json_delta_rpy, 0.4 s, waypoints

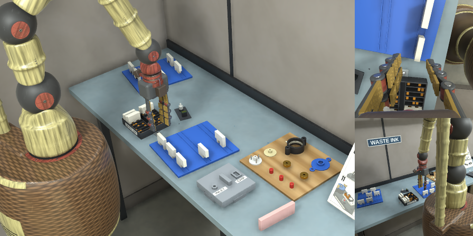R 380 -111 97, 1 1 -100, -100 7 -1, 44. Base. Camera -620 -1279 1171, 56 60 -57, 68 -73 -9

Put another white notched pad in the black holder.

{"arm": {"position": {"x": -10.8, "y": -18.4, "z": -14.7}, "rotation": {"roll": -0.7, "pitch": 0.3, "yaw": -13.5}}, "base": {"forward": -0.1, "left": 0.0, "turn_left": 0.0}}
